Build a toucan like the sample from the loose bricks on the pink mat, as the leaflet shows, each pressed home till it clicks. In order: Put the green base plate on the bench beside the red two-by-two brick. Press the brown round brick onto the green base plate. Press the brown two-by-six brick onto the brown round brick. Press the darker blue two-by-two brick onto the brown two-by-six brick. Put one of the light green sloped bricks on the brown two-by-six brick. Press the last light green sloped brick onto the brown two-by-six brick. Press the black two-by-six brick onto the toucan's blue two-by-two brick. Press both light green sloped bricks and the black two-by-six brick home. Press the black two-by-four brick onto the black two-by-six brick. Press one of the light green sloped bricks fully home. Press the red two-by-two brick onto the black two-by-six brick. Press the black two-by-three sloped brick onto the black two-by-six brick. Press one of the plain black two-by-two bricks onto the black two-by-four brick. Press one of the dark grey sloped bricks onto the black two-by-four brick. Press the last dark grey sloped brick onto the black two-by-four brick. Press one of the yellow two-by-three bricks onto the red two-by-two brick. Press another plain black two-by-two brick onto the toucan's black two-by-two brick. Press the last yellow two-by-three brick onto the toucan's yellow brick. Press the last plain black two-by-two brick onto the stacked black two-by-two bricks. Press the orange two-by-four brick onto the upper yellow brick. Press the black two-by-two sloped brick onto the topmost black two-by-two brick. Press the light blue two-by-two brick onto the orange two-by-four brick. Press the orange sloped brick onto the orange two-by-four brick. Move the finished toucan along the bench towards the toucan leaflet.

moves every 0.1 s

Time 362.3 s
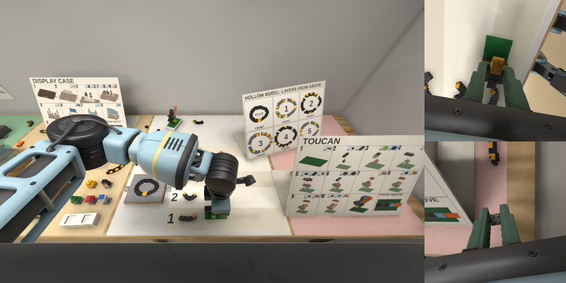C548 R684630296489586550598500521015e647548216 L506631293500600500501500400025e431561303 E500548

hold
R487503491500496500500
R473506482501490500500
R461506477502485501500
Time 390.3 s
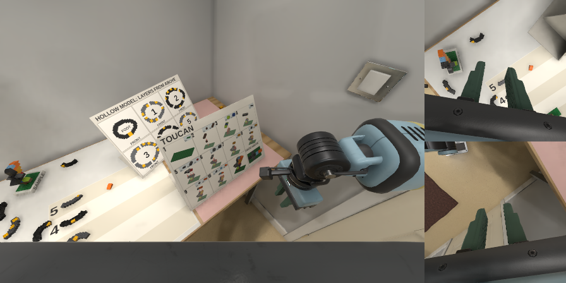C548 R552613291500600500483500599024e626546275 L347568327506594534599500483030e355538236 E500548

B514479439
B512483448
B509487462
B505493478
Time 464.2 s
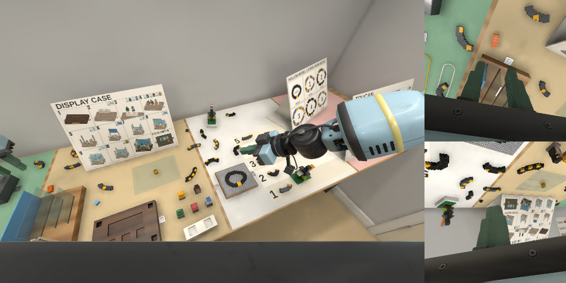C548 R527608334437567538448500414000e611519285 L336611315500600500584500555030e356545241 E500548

hold
hold
R489500489500493499500 L498514500
R479500476499485499500 L498529501
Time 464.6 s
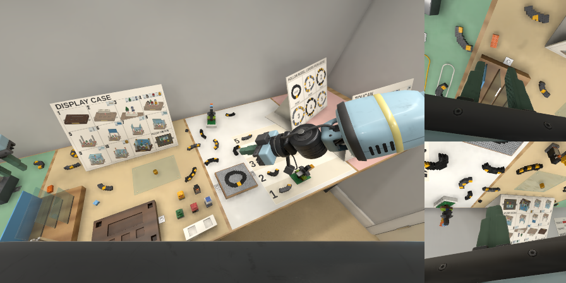C548 R526608332435567536452501412000e610519285 L335613315500600500584500555030e356545242 E500548

R470501467499478499500 L497540501
R467501463500475500500 L496544501
R472500468500479501500 L497538501
R481499478500486501500 L498526501
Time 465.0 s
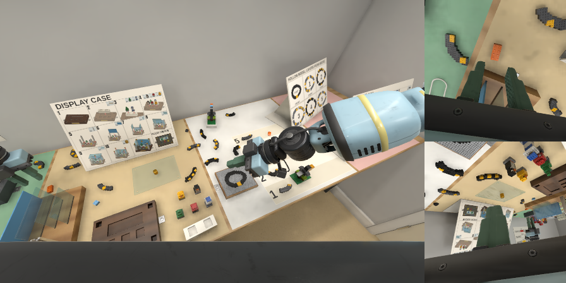C548 R513609318428568513482500402000e606520289 L334631315500600500584500555030e358549247 E500548

R491499489500493501500 L499512500
hold
hold
R500500500
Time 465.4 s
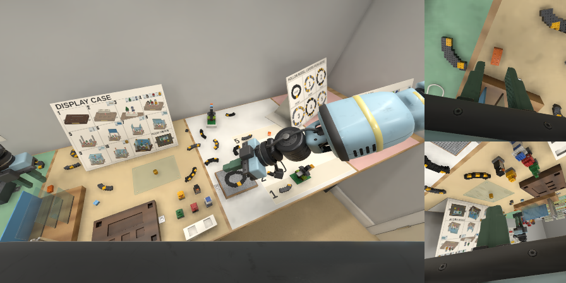C548 R511608315426567509488500401000e605521289 L334634315500600500584500555030e358550248 E500548

hold
hold
L501500501
hold
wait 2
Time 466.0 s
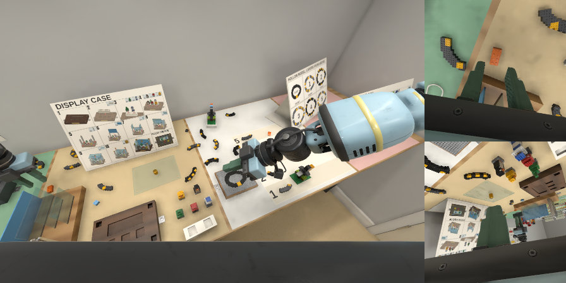C548 R511608315426567509488500401000e605521290 L334634316500600500584500555030e358550248 E500548

L500509500
L500519500
L500524500
L500525500
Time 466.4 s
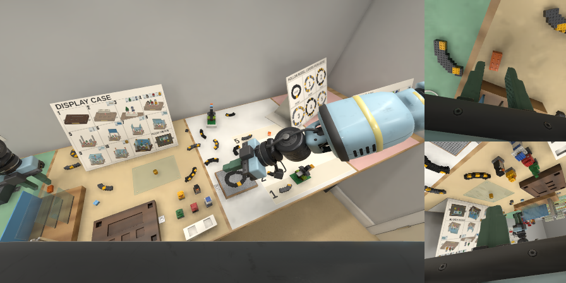C548 R511608315426567509488500401000e605521289 L334640316500600500584500555030e359552250 E500548

L501523500
L500519499e504505509
L500510500
L500503500
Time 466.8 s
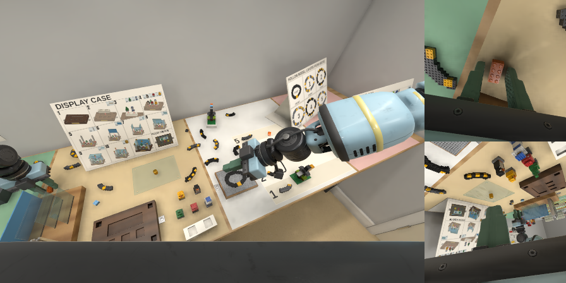C548 R511608315426567509488500401000e605521289 L334648316500600500584500555030e361555254 E500548

hold
hold
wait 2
L501500499
L501500499500500500470
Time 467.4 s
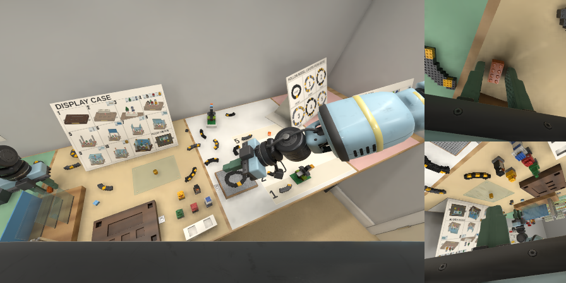C548 R511608315426567509488500401000e605521289 L334648315500600500584500555030e361555253 E500548

hold
hold
hold
L500497500
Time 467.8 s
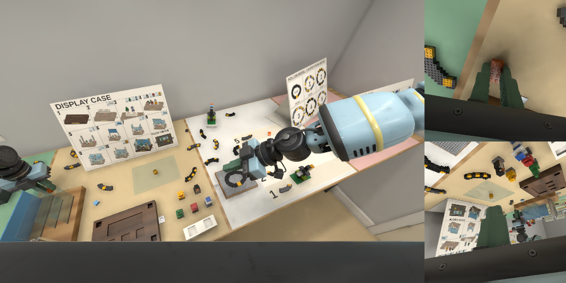C548 R511608315426567509488500401000e605521289 L335648315500600500584500555015e361555253 E500548

L500484500
L500468500500501500500
R500500500 L500454501500504500500
L500448500500508500500
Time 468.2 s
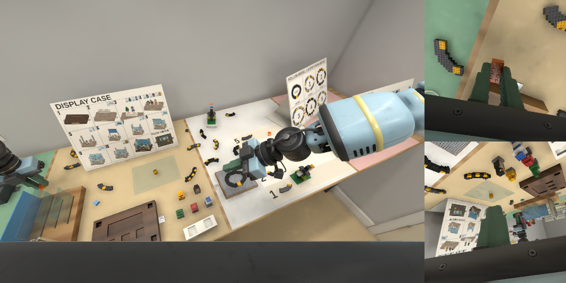C548 R511608315426567509488500401000e605521290 L335636315500600500585500553015e358550248 E500548

L500445500500510499500
L502446500499511499500
L511449500499511500500
L523454501499511500500
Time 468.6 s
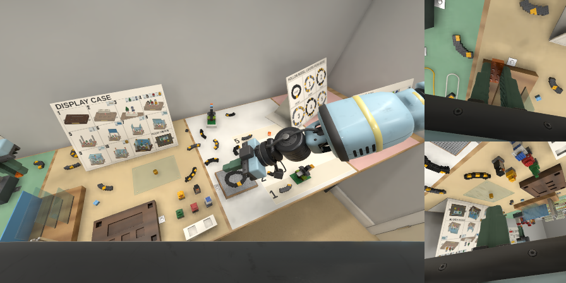C548 R511609315426567509488500401000e605521290 L336612315500600500592500539015e356545241 E500548

L537465501500511500500
L548478501500511500500
L554489501499511499500
L556495501499511499500e500495504
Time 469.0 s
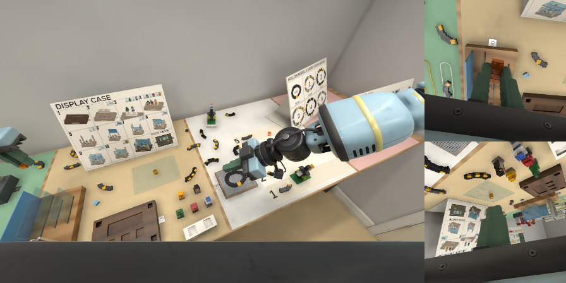C548 R511609315426567509488500401000e605521290 L355601316499600500597500523015e355544238 E500548

L557499501500512499500
L556499501500512499500
L556501500499511499500
L556501501500511500500
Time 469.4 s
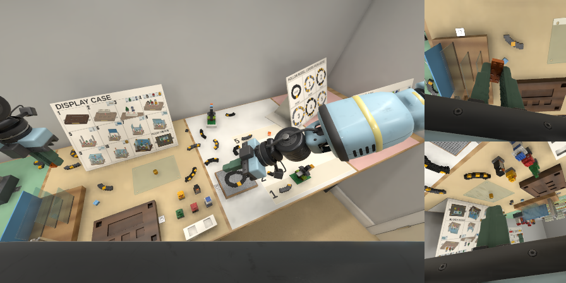C548 R511609315426567509488500401000e605521290 L380601316500600500600500506015e356542242 E500548

L556500502500511500500
L556500501500511499500e508493524
L556500501500511499500e511491528
L556500501500511500500
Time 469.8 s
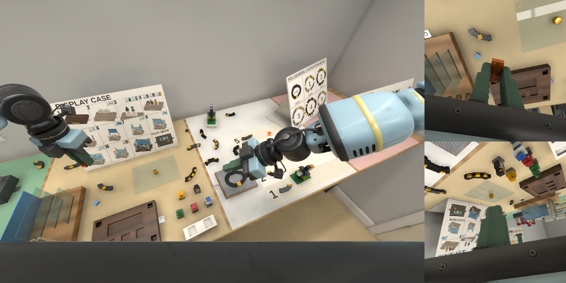C548 R511609315426567509488500401000e605521290 L404601316500600500599500489015e360540253 E500548

L556500501500511500500
L556500501500511499500
L556500501500511499500e524492537
L556500501500511499500
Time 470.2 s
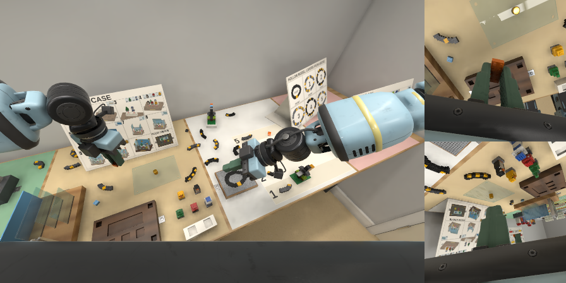C548 R511609315426567509488500401000e605521290 L428601316500600500596500473015e369537268 E500548

L556500501500511500500
L556500501500511500500
L555500501500511499500e538494535
L555500501500511499500
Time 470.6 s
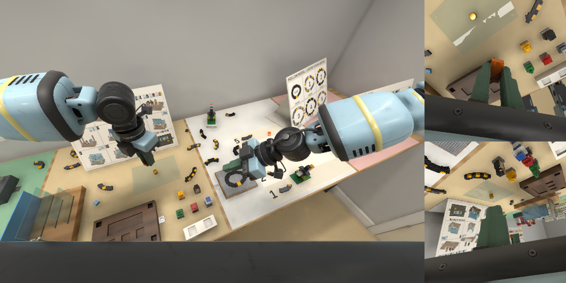C548 R511609315426567509488500401000e605521290 L453601317500600500590500457015e383535284 E500548

L556500501500511500500
L556500501500511500500
L555502501500511499500
L555504501500511499500e548501521
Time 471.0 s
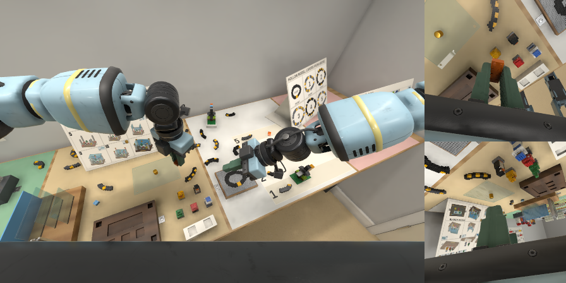C548 R511609315426567509488500401000e605521290 L477601317500600500582500443015e403535297 E500548

L554510501501511500500
L550515501501511500500
L534520500500509499500
L517521500500506499500
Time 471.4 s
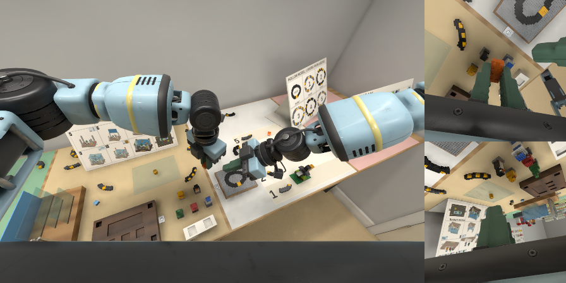C548 R510609315426567509488500401000e605521290 L497607317500600500572500431015e422539303 E500548

L505514500
L501505500
hold
hold
hold
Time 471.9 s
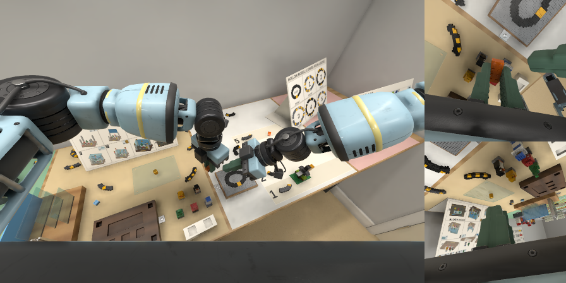C548 R511609315426567509488500401000e605521290 L499611317500600500570500429015e424541304 E500548

hold
B500498498
B501491494
B502483488
L503500501500501501500 B502476483
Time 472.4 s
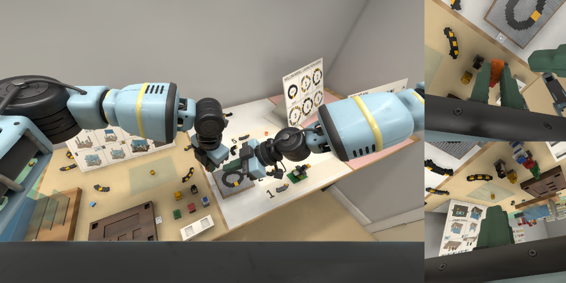C548 R511609315427567509488500401000e606521290 L499611317501600500570499429015e425541304 E500548

B502472480
B503471480
L499500499 B503475482
B502481487
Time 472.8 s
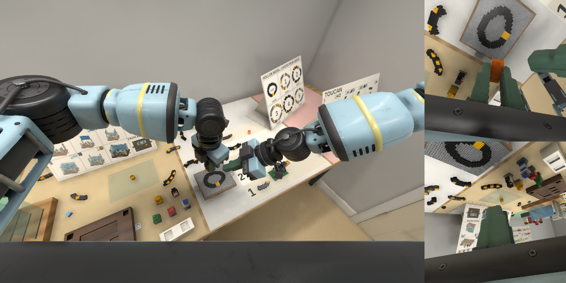C548 R510609315426567509488500401000e605521290 L498611317499600500570500428015e423541304 E500548

B501489492
B500495496
B502493494
B505485488
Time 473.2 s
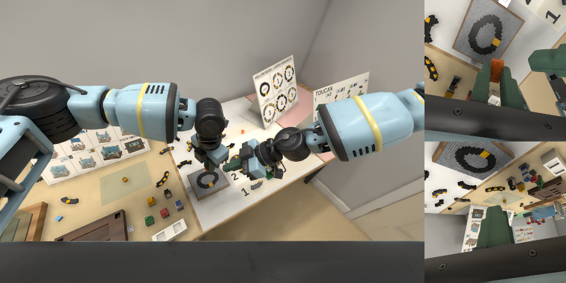C548 R511609315426567509488500401000e606522290 L499611317500600500570500428015e425541304 E500548

B508477482
B510472479
B510472479
B508476482
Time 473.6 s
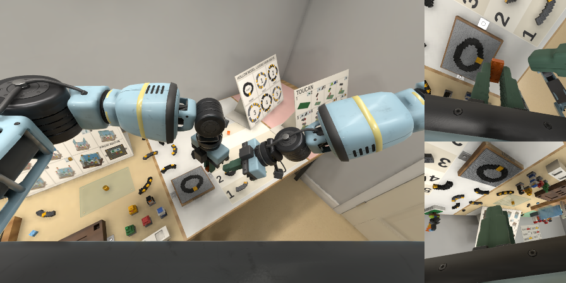C548 R510609315426567509488500401000e604521289 L498611317499600500570500428015e423541303 E500548

R498499499500499500500 B505483487
B503492494
B504495495
B508489489
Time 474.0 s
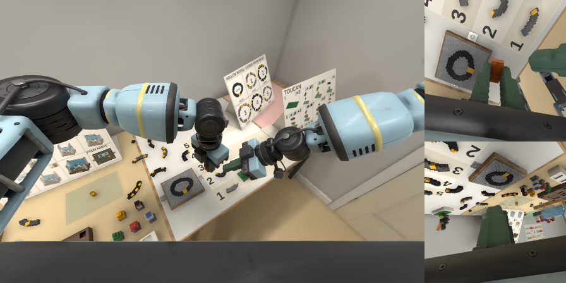C548 R511608315426567508489500401000e605522290 L499611317500600500570500428015e424541304 E500548

B514480481
B519474477
B519473476
R500501501 B516478480
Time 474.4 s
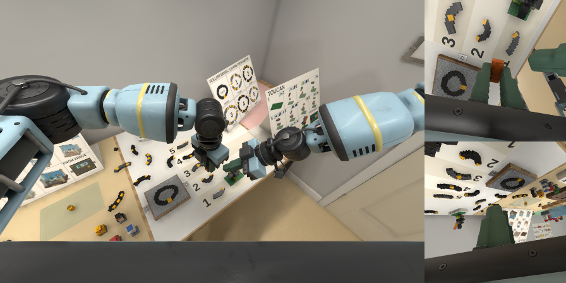C548 R510609315426567508489500401000e605522289 L498611317499600500570500428015e423541303 E500548

B510486487
B505494494
B508493492
B517486484
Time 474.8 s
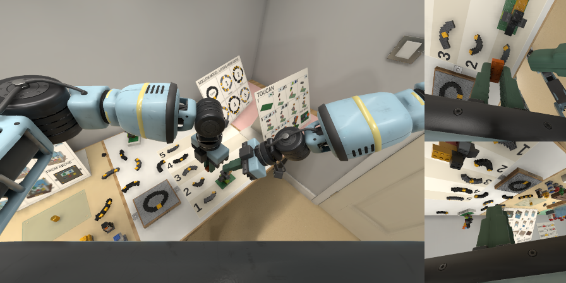C548 R511609315426567508489500401000e606522291 L499611317500600500570500428015e425541305 E500548

B525479475
B527476473
B524478476
B515486485
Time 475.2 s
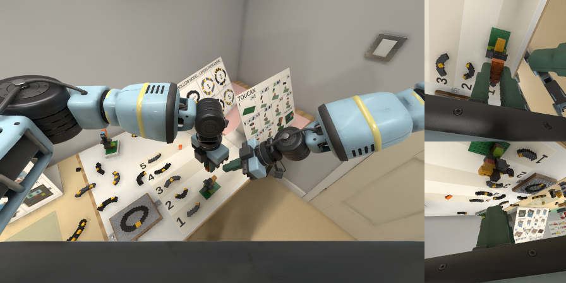C549 R510609315426567508489500401000e604522289 L498611317499600499570500428015e423541302 E500548

hold
hold
hold
hold
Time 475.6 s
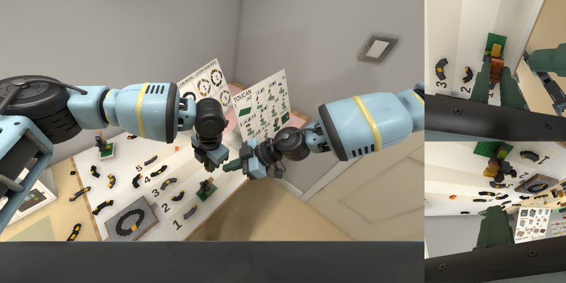C548 R511609315426567508489500401000e606522290 L499611317500600500570500428015e424541304 E500548

hold
hold
hold
hold
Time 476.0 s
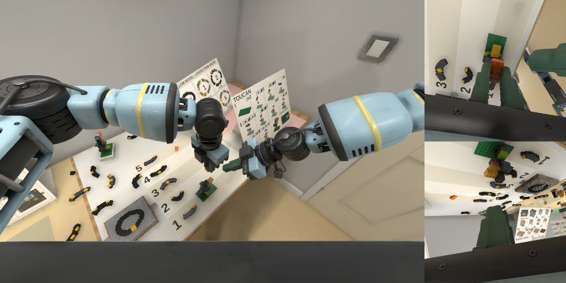C548 R511609315426567508489500401000e605522290 L499611317500600500570500428015e424541304 E500548

hold
hold
R500513500 L501513500
R499526500 L501525500
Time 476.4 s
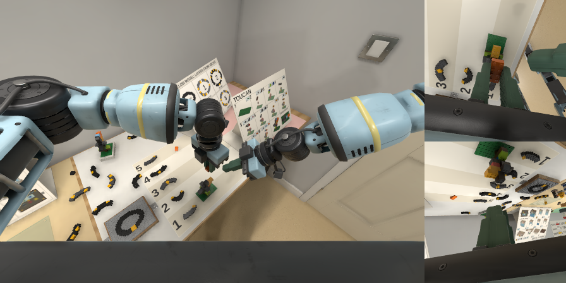C548 R510609315426567508489500401000e605523290 L499611317500600500570500428015e424542304 E500548

R499539500 L501529500
R499544502 L501522501
R498547500 L500513500
R496543500
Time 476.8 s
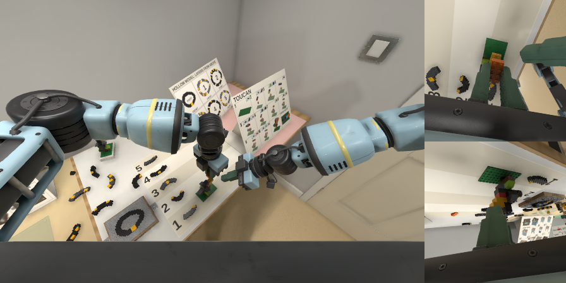C548 R510629315426567508489500401000e604540294 L499622317500600500570500428015e425548304 E500548

R492532501
R489520501 L500500500500499500500
R493510500
R498503500
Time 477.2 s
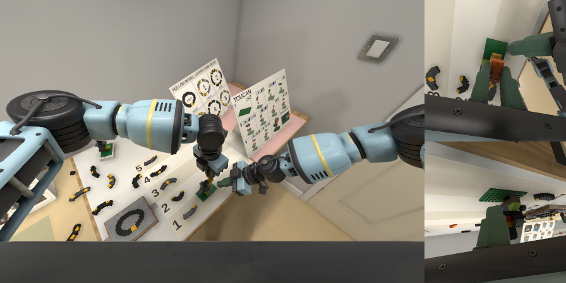C548 R507639316426567508489500401000e601550296 L499623317500600500571500429015e425548304 E500548

hold
hold
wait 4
L499500500
hold
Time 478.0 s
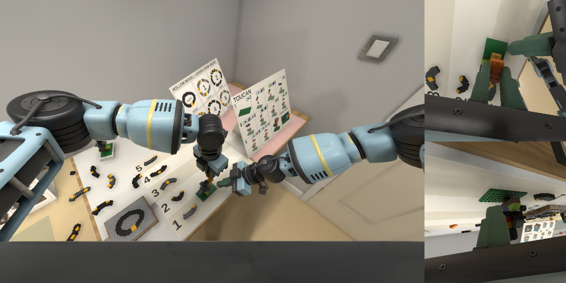C548 R507639316426567508489500401000e601549296 L499623317500600500570500429015e425548304 E500548

hold
hold
R494507501
R488513502 L501501500
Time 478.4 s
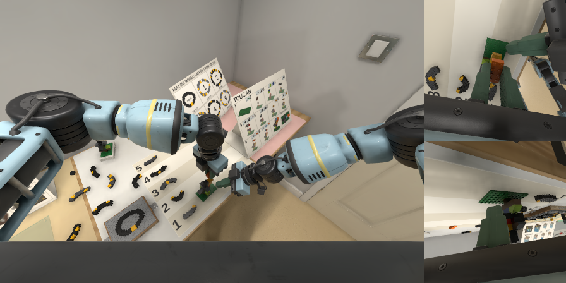C548 R505641316426567508489500401000e600550296 L499623317500600500571500429015e425548304 E500548

R488514502 L501508500500501500500
R492513502500501500500 L502515501
R496512501 L502518500
R498510500 L501515500e503506500
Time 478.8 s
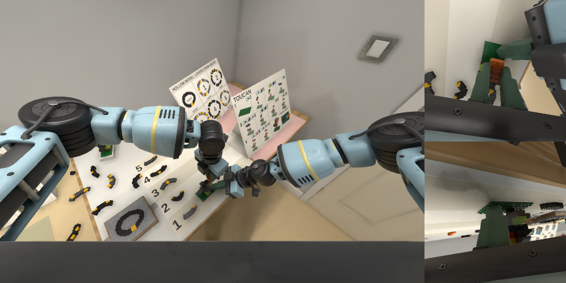C548 R502646317426567509488500401000e596556298 L499629317500600500570500428015e426552304 E500548

R499506500 L500509500e501502500
hold
hold
hold
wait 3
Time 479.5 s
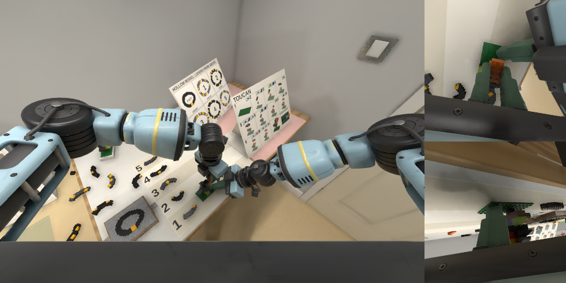C548 R501646317426566509488500401000e596557297 L499630317500600500570500428015e427552304 E500548

L499499502
hold
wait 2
L499501500
L497502500
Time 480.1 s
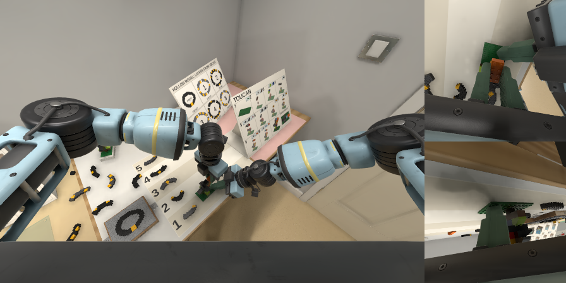C548 R501646317426566509488500401000e596557297 L499630318500600500570500428015e426552304 E500548

L497502500500501500500
L498501501
hold
L499502500
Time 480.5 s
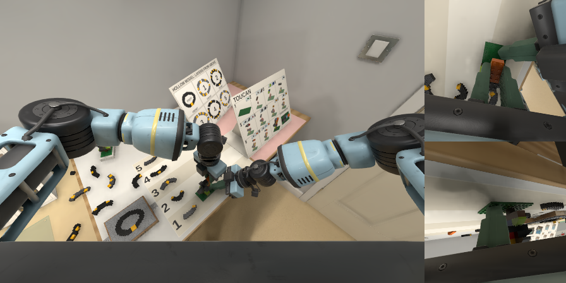C548 R501646317426566509488500401000e596557297 L498630318500600500569500428015e426552304 E500548

L500501500
hold
L500501499
hold
L501501499
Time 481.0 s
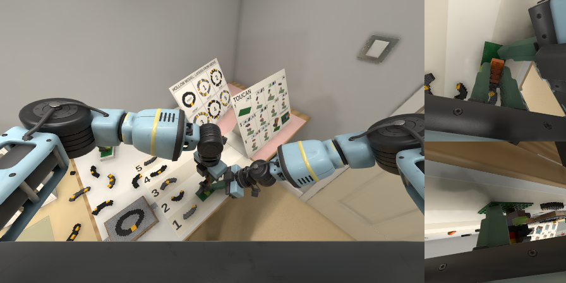C548 R501646317426566509488500401000e596557297 L499630317500600500569500428015e426552304 E500548

hold
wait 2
L499501501
hold
L498500501
